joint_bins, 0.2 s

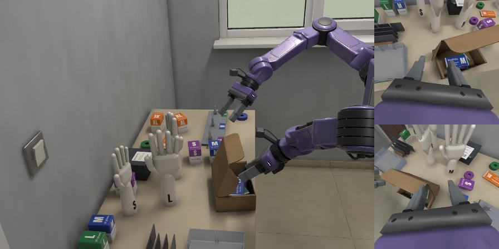R joints 124 57 51 111 87 32 2, 591 -164 250, 57 48 -67, 67 -75 3, 56. L joints 124 36 45 129 23 61 81, 515 94 178, 72 -16 -68, -29 -95 -9, 56. Torso joints 769. Base. Camera 507 1106 896, 16 -87 -47, -99 -15 -6

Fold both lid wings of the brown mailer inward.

102 126 134 117 151 116 79 153 128 128 128 128 128 128 128 153 128 128 128 128
